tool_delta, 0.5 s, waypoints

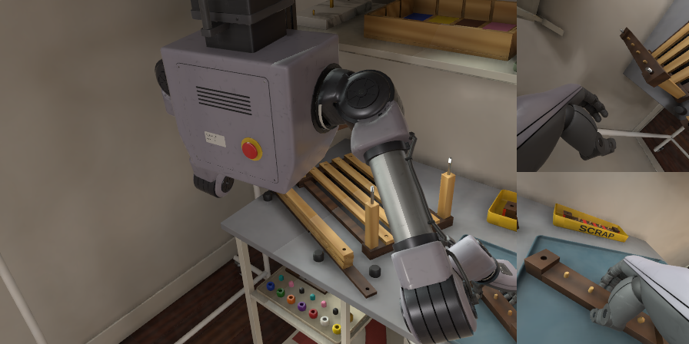R 451 902 804, -1 98 18, 97 -3 25, 34, tips 16 22 124, 23 71 125, 5 71 125, -13 70 122, -33 70 110. L -79 651 1402, -26 93 27, -72 0 -69, 39, tips 15 -20 124, 23 -73 126, 5 -74 125, -13 -73 121, -34 -74 110. Base. Camera 924, -6 54 84, 99 11 0

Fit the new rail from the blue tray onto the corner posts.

R511505463500500502485t503535487i498479494m500489497r500496499l500497499 L500500500500500500501t500500500i500500500m500500500r500500500l500500500
